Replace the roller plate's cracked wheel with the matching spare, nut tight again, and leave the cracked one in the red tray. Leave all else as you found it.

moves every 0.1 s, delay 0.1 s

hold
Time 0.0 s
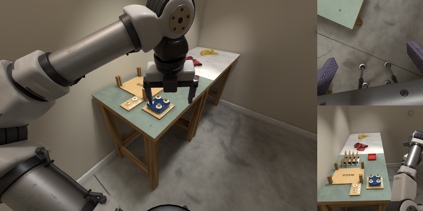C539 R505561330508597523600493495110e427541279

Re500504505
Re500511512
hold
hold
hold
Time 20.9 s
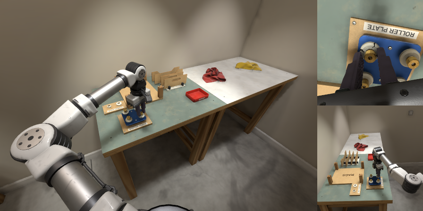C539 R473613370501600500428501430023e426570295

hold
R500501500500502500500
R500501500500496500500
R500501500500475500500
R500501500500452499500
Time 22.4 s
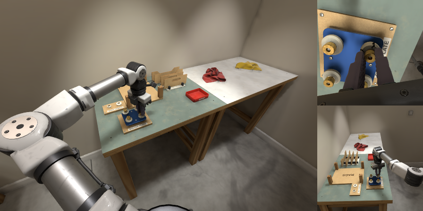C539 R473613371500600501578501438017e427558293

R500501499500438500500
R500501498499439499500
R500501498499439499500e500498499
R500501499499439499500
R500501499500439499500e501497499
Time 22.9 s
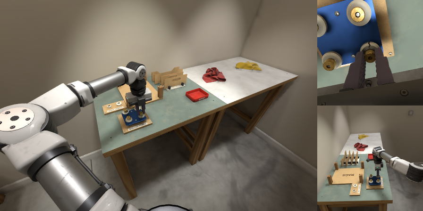C539 R472613371500600500590500544017e429552292

R501501499500439500500e499503500
R501501499500439500500
R501501499500439499500e502493499
R501501499500439499500
R501501499500443499500
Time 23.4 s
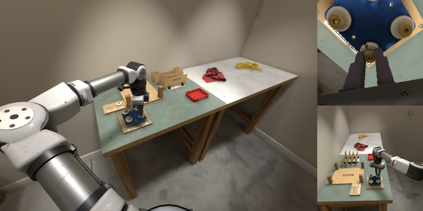C539 R472613371500600500488500599017e429550292

R501501499500464499500
hold
R501501499499498500500
hold
hold
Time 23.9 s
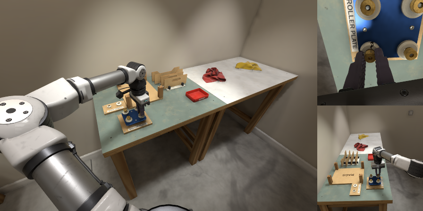C539 R472613371500600500438500579017e431546291

R501501499500501500510
R501501499500501500507
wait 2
R500500500
hold
R500500501500504500500
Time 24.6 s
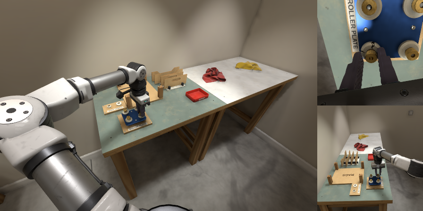C539 R473613370500600500438500579024e431546291

R500500500500525500500
R500500500500548500500
R500500500500559500500
R500500500500561501500
R500500501500561501500
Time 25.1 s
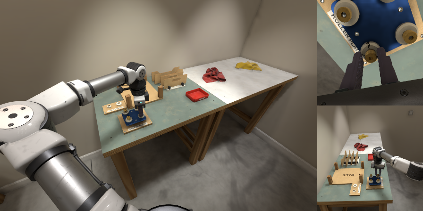C539 R473613370500600500491500600024e429551292

R500500500500561501500
R500500500500561500500e496517503
R500500500500561500500
R500501500500561501500
R500500500500561501500
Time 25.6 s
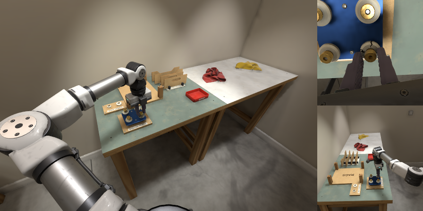C539 R473613370500600500586500551024e427558293

R500500500500561501500
R500500500500561500500
R500500500500561500500
R500500500500561501500
R500500500500561501500
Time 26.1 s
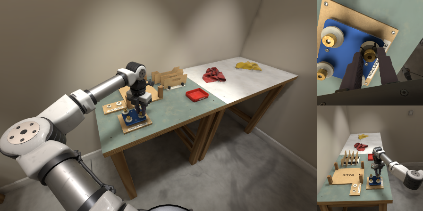C539 R473613370500600500584500445024e426564294

R500500500500561501500
R500501500500561500500
R500501500499561500500
R500500500500561501500
R500500500500561501500
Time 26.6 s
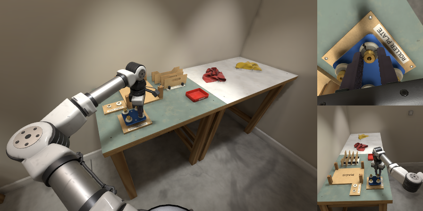C539 R473613370500600500498500400024e426568295

R500500500500561501500e500503501
R500500500500557501477e500492498
R500500500500537500500
hold
R500500501500502500500
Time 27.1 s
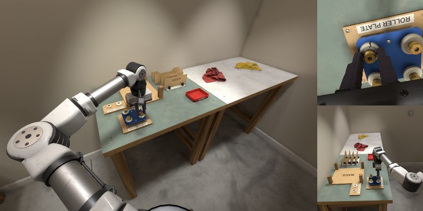C539 R473613370500600500411500455020e426568295

R500500500500496500500
R500500500500475500500
R500500500500452500500
R499500500500441500500
R499500500500439499500
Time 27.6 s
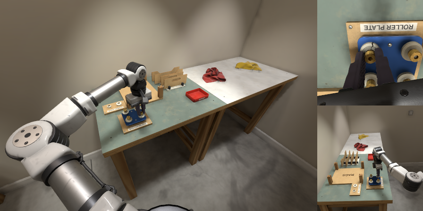C539 R473613370500600500423500437017e426566295

R499500500500439499500
R499500500500439499500
R499500499500439500500
R499500499500438500500
R499500499500438500500
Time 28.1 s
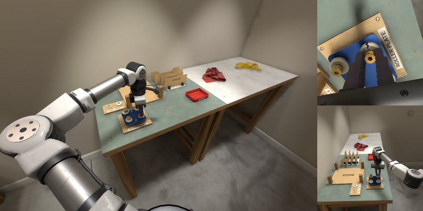C539 R473613371500600500533500406017e427561294

R499500499500439500500
R499500499500439500500
R499500498500439499500
R500500498500439499500
R500500498500439500500
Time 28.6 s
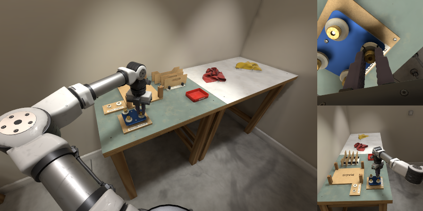C539 R473613371500600500599500489017e428554292

R500500498499439500500e500500500
R500500498499439499500
R501500498499439499500e499502500
R501500498500439499500e499504501
R501500499500439499500
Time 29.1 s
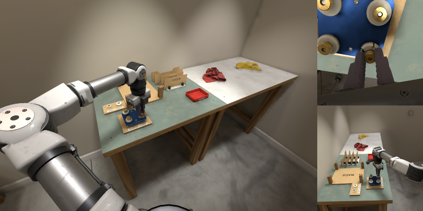C539 R472613371500600500562500578017e429552292

R501500499500439499500e502494499
R501500499500439499500e499502500
R501500499500443499500
R501500499500464499500
R501500500500486500500
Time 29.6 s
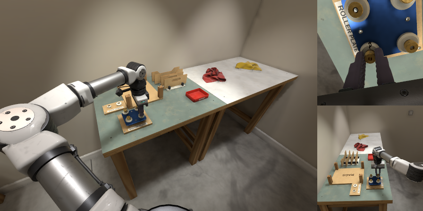C539 R472613370500600500448500586017e429551292

hold
hold
R501500500500501500510
R501500500500501500506
hold
hold
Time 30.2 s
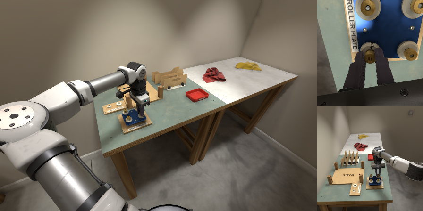C539 R472613370500600500438500579017e429550292

hold
hold
R499500500500504500500
R500500500500523500500
R500500500500544500500
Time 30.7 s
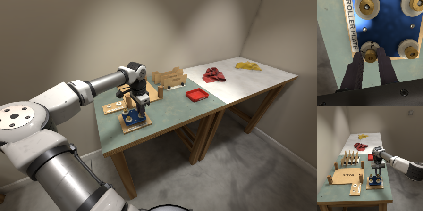C539 R473613370500600500440500580023e429550292

R500500500500555500500e495516502
R500500500500557500500
R500500500500557501500
R500500500500557501500
R500501500500557500500
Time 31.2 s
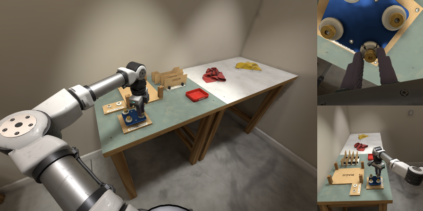C539 R473613370500600500539500592023e427557293

R500500500500557500500
R500500500500557501500
R500500500500557501500
R500500500500557500500
R500500500500557500500
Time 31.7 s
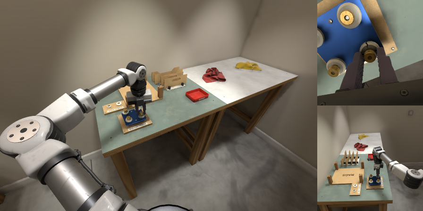C539 R473613370500600500597500523023e426562294

R500500500500557501500e498512501
R500500500500557501500
R500500500500557500500
R500500500500557500500
R500500500500557501500
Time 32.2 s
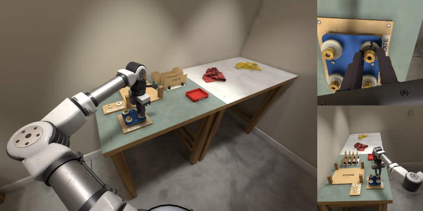C539 R473613370500600500561500420023e426568295

R500500500500557501500
R500500500500557501500
R500500500500557500500e500496499
R500500500500557500500
R499500500500556501500e501498501
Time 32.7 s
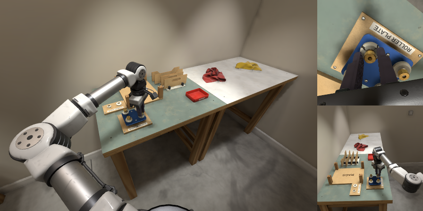C539 R473613370500600500461500408023e426569295

R500501500500557501500
R500500500500553501477
R500500500500534500500
R500500500500513500500
hold
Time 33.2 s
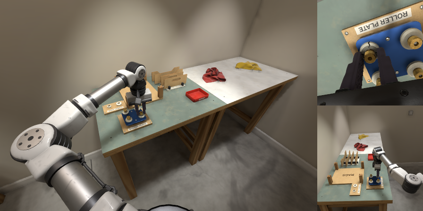C539 R473613370501600500406501465022e426570295

hold
hold
R500499500500496500500
R500499500500477500500
R500499500500456500500
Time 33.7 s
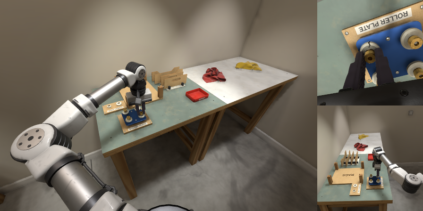C539 R473613370500600500407501464017e426570295

R500499500500445500500
R500499500500443499500
R500499500500443499500
R500499500500443499500
R500499499500443499500
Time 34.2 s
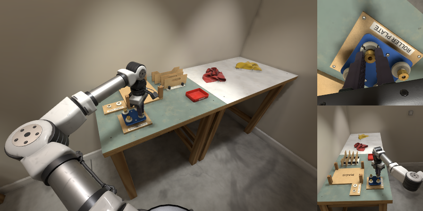C539 R473613370500600500484500401017e426566295

R500499499500443499500
R500500499500443499500
R500500499500443499500
R500500499500443500500
R500500499500443500500
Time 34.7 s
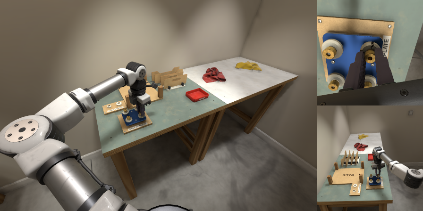C539 R473613371500600500577500437017e426561293

R500500499500443499500
R500500499500443499500e502492499
R500500499499443499500
R500500499499443499500
R500500499500443499500
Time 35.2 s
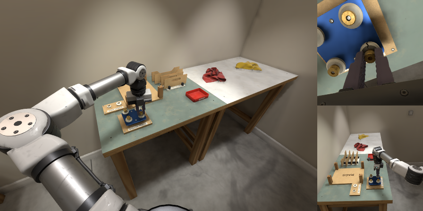C539 R473613371500600500594500535017e428556293

R500500499500443500500
R500500499500443499500e500499500
R500500499500443499500e498504500
R500500499500443499500
R501499499500443500500e500501500
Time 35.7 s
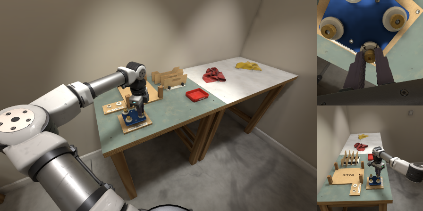C539 R473613370500600500516500599017e429553292

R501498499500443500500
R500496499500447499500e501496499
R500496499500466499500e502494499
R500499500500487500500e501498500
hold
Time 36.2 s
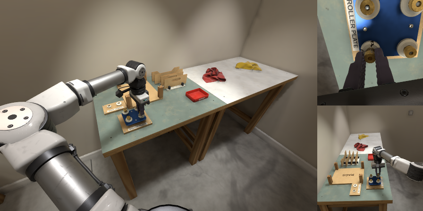C539 R472612370500600500440500580017e429550291

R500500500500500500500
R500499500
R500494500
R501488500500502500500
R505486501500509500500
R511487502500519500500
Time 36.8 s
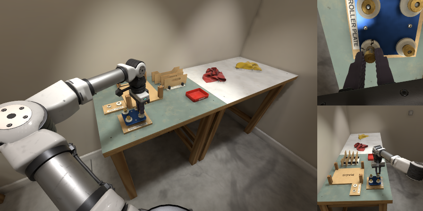C539 R473609370500600500439500579017e429549291

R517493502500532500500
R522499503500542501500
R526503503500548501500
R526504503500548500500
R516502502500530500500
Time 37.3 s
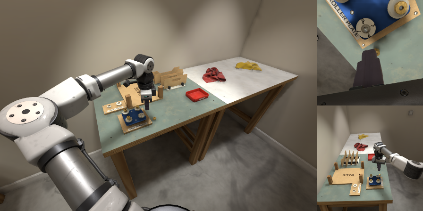C539 R482606372500600500496500600000e432551297

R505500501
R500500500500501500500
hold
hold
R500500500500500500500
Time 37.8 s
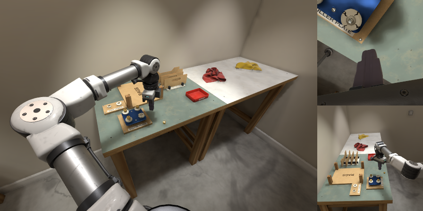C539 R486607372500600500523500597000e434553300

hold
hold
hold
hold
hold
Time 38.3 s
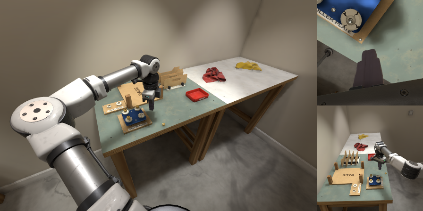C539 R486607372500600500523500597000e434553300

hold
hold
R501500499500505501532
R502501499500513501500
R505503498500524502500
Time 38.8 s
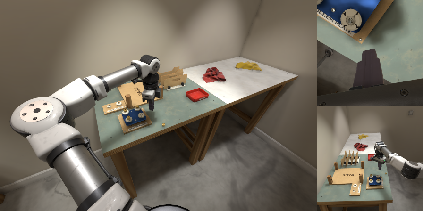C539 R486607372500600500523500597000e434553300

R507504496500535503500
R509505495500545504500
R509505495499551505500
R510506494498554506500
R510506494497555506500
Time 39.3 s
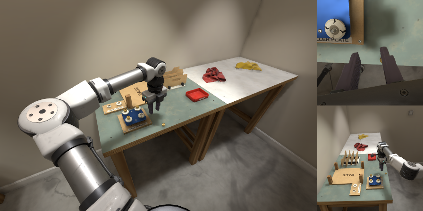C539 R490609370494600501580504559032e435556302

R510506494497555506500
R510505494496554507500
R510505494494554507500
R509506494493554507500
R509507494492554507500
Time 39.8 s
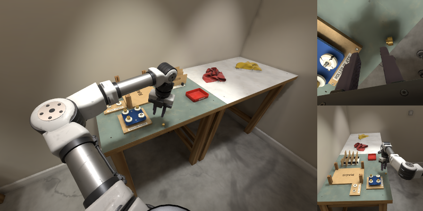C539 R495612367485599504592515464032e437558305

R510507494492553508500
R510508494491553508500e507506509
R510510495490552508500e507507509
R509512495490547508500
R507512495491540507500
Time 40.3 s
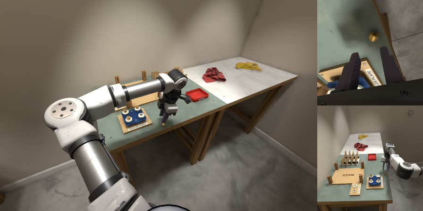C539 R501616364478597507519511402032e440560309

R505509497493529504500
R503506498496518502500
R501503499498508501500
hold
hold
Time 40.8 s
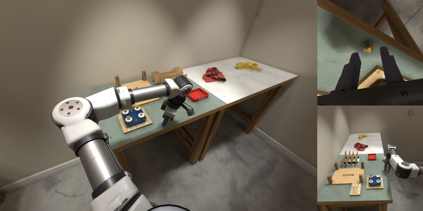C539 R503620363474596508472500404032e442561311

R501504501
R501509502
R501513502
R501514502500499500500
R501513501
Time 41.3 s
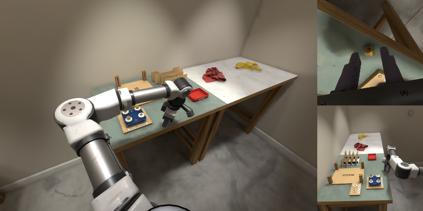C539 R503623363474596507472500404032e442563312

R500509500
R500505500
hold
hold
R500500500500500500468
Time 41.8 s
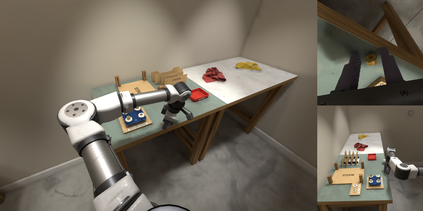C539 R504628364474596507473500404032e442565313

hold
hold
hold
hold
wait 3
R500494500
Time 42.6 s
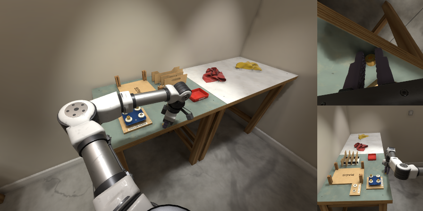C539 R504628364474596507473500404017e442565313

R499488500501498500500
R499486501507491500500
R499488503514484500500
R498493504519478499500
R497497505522475497500e494498494
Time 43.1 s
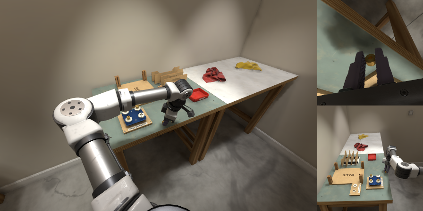C539 R503623364472595514485510402017e442561311

R497499505523475495500e493502494
R498499505524475494500e493504495
R498499504524476492500
R497498504524476491500
R497498504524477490500
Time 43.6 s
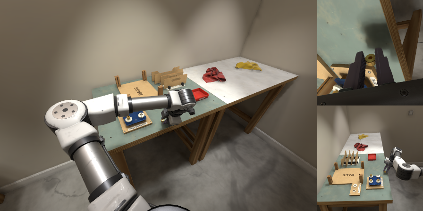C539 R502621367468586539530549418017e438562308

R498498505524478488500
R498498505524479487500
R497498504525480486500
R498498504525481485500e498510500
R498498503525482483500e501492499
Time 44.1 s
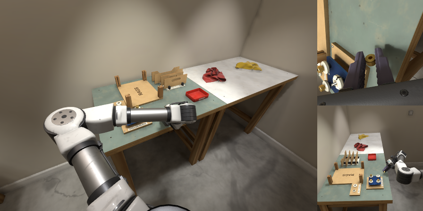C539 R501620369465572559564565459017e436568307

R498498503525483482500e503487500
R498499503525484481500e505487502
R498502504524486480500e509487504
R498503503525487480500e512485507
R498505503525489479500e514488509
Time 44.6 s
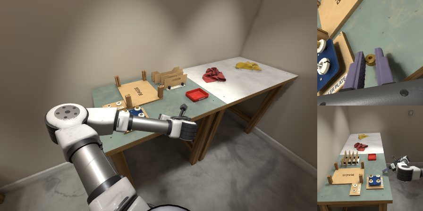C539 R499620371462551577587547512017e438563308

R498506503524490479500e512492510
R498505502519493483500e507502508
R499504501513495488500e503510506
R499502500506498493500e501508502
R500501500
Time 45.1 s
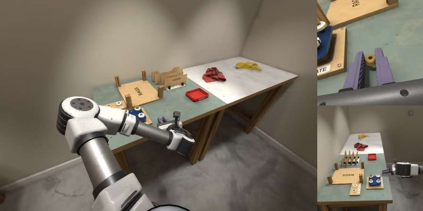C539 R498622372462529588592503539017e442562312

R500500500500500500500
hold
R500501500
R499503500
R499505500e504498502
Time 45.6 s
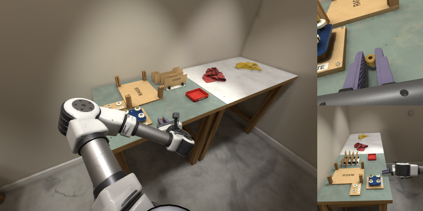C539 R498623372462528588592501540017e442563312

R500506500e505495503
R501506500500500500513e506496504
Re504498503
hold
hold
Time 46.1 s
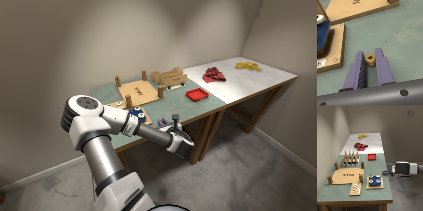C539 R498625372462527588592501540017e445561314

hold
hold
hold
hold
R500493500
R499485500500500500517
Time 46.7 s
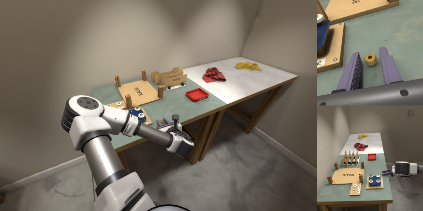C539 R498625372462528588592501540030e445561314

R497472500499500499500
R494462500496501499500
R487458500491502498500e475471461
R480462501486503497500e461492451
R470478501481505495500e455508443
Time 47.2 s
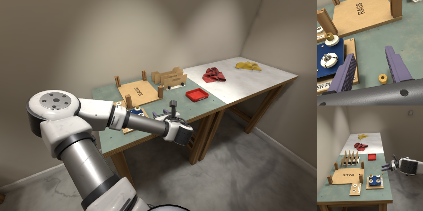C539 R494608372464537586592502538047e438551303

R463494501477507493500e461506441
R461503501475508492500
R463505500477508491500
R472505500483506493500
R482503500489505495500
